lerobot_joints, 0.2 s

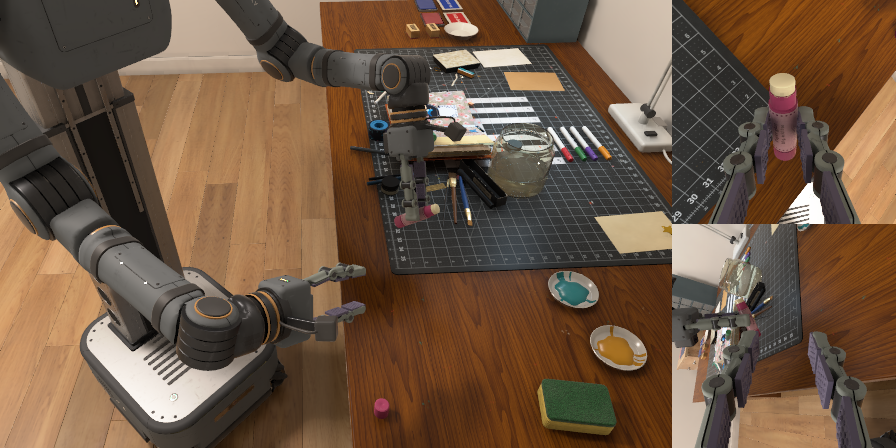R joints 32 -3 60 64 -81 161, 611 19 167, 14 91 -38, 36 -40 -84, 42. L joints 7 27 101 45 -78 12, 551 266 125, 44 -32 -84, 2 -93 37, 20. Torso joints 736. Camera 928 -361 755, -49 54 -68, 74 67 0
{"right_j1.pos": 32.3, "right_j2.pos": -3.1, "right_j3.pos": 59.9, "right_j4.pos": 64.4, "right_j5.pos": -81.4, "right_j6.pos": 161.1, "right_grip.pos": 39, "left_j1.pos": 7.1, "left_j2.pos": 27.4, "left_j3.pos": 101.0, "left_j4.pos": 45.2, "left_j5.pos": -78.1, "left_j6.pos": 12.0, "left_grip.pos": 19, "t1.pos": 736.0}

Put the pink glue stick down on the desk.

{"right_j1.pos": 32.2, "right_j2.pos": -3.1, "right_j3.pos": 59.9, "right_j4.pos": 64.4, "right_j5.pos": -81.4, "right_j6.pos": 161.2, "right_grip.pos": 39, "left_j1.pos": 5.0, "left_j2.pos": 32.4, "left_j3.pos": 104.2, "left_j4.pos": 42.3, "left_j5.pos": -82.1, "left_j6.pos": -9.6, "left_grip.pos": 0, "t1.pos": 736.0}
